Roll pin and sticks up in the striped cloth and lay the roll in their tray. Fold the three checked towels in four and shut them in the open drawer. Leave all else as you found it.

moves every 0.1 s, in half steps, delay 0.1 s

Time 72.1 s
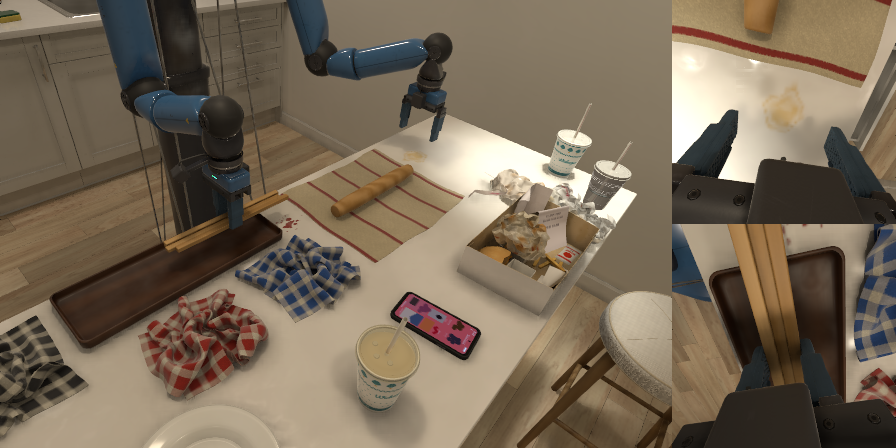C538 R458647433500600499573500431035e401606486 L569639534500600500427500568094e497601561

R559498549
R559498549
R559498551
R559498551
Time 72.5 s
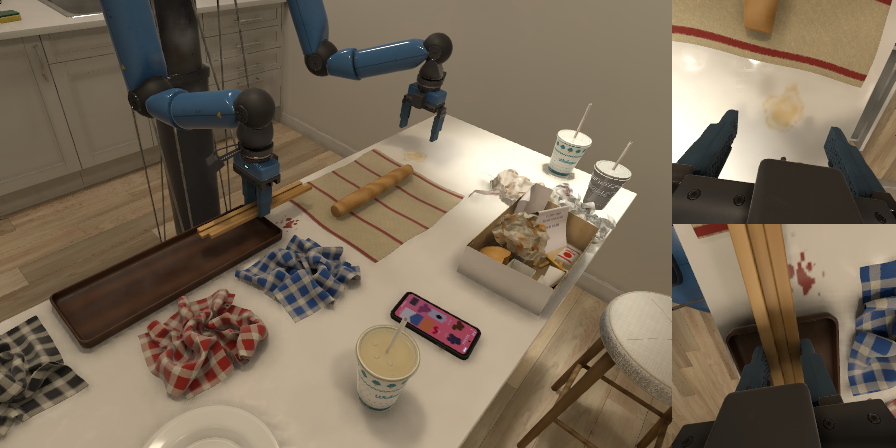C538 R471647444500600499573500431035e405606486 L569639534500600500427500568094e497601561

R559498551
R559500551
R561500553
R561500557
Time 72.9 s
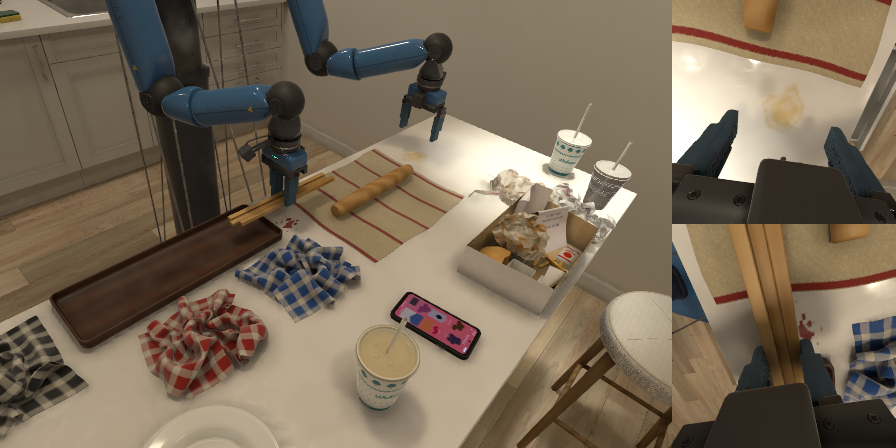C538 R484647456500600499573500431035e412605485 L569639534500600500427500568094e497601561

R565500559
R569502560
R572504564
R572506566
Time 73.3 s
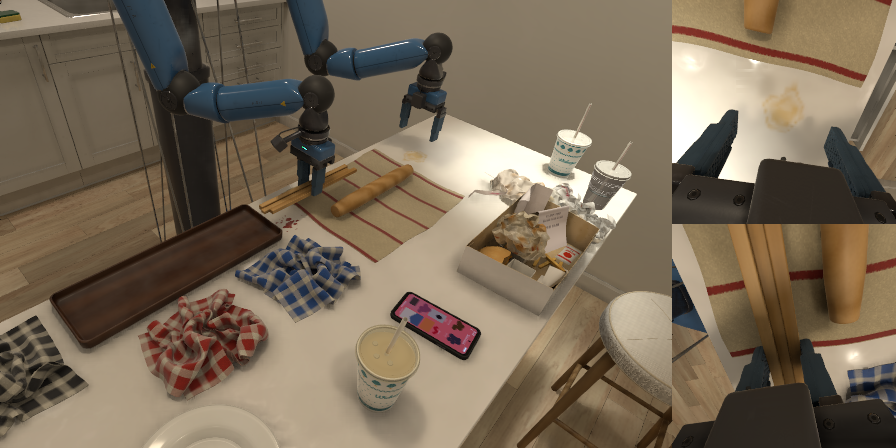C538 R497647467500600499573500431035e420603486 L569639534500600500427500568094e497601561

R570506564
R567506560
R561506555
R555508549
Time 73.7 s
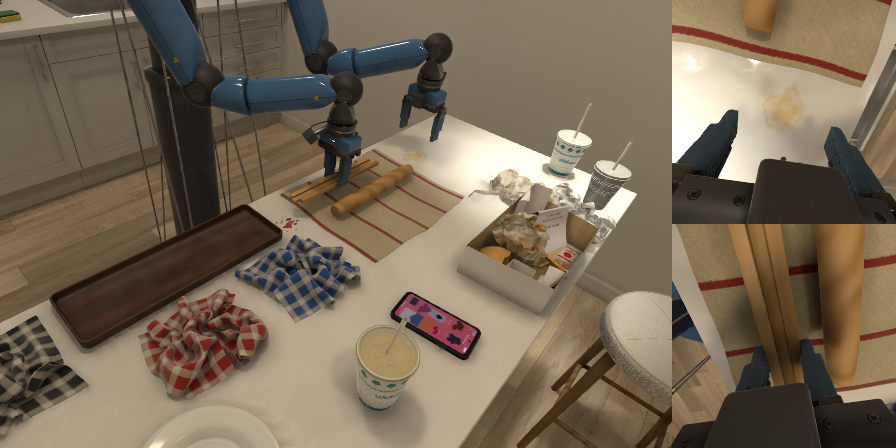C538 R514649483499600499573500431035e435597490 L569639534500600500427500568094e497601561

R546508544
R538508536
R525510525
R517514515
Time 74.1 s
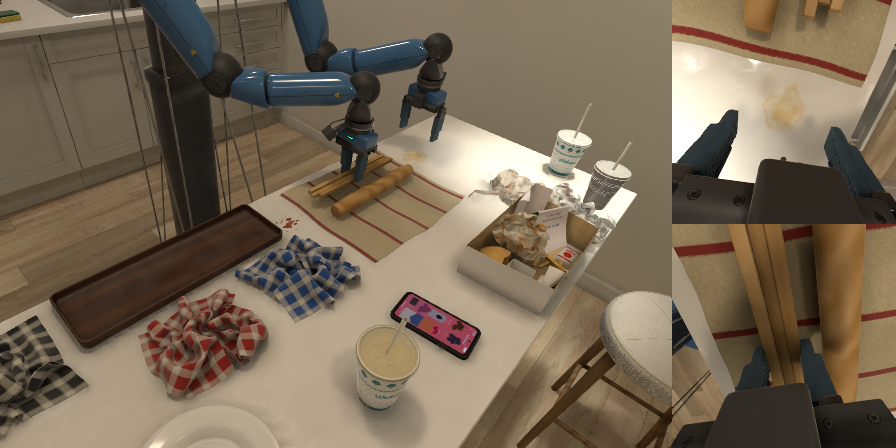C538 R523652491500600499573500431035e443592492 L569639534500600500427500568094e497601561

R509518510
R506520508
R504518504
R502514502
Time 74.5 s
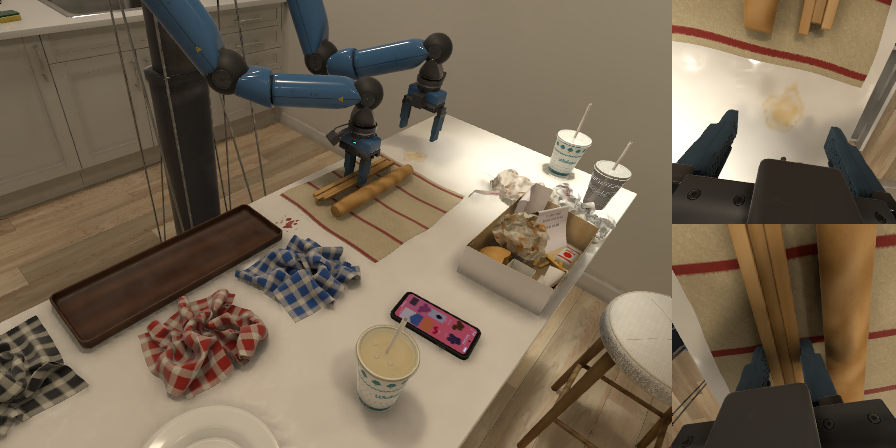C538 R525656492500600499573500431035e445591493 L569639534500600500427500568094e497601561

R500508502
hold
hold
hold
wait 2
